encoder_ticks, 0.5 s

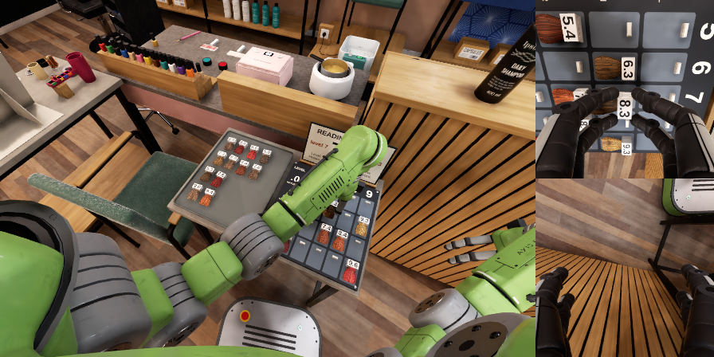R joints 48 -17 81 50 117 151 -21, 357 -504 75, 0 0 -100, 0 100 0, 126, tips 18 -74 147, 18 74 147, -18 74 147, -18 -74 147. L joints -40 10 58 42 123 143 -32, 460 -125 63, 0 1 -100, 96 -27 -1, 13, tips 19 15 146, 18 -14 146, -18 -16 146, -18 15 146. Torso joints 653. Base. Head 10 56. Camera 103 11 688, 54 10 -83, 18 -98 0
2594,1856,2964,2622,3381,3768,1812,126,18,-74,147,18,74,147,-18,74,147,-18,-74,147,1587,2166,2706,2523,3450,3678,1689,13,19,15,146,18,-14,146,-18,-16,146,-18,15,146,653,0,0,2048,2166,2688

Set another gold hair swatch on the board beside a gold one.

2594,1854,2972,2618,3377,3774,1808,126,18,-74,147,18,74,147,-18,74,147,-18,-74,147,1530,2264,2597,2486,3535,3569,1835,9,19,13,145,18,-12,145,-18,-14,146,-18,14,146,651,0,0,2048,2166,2688
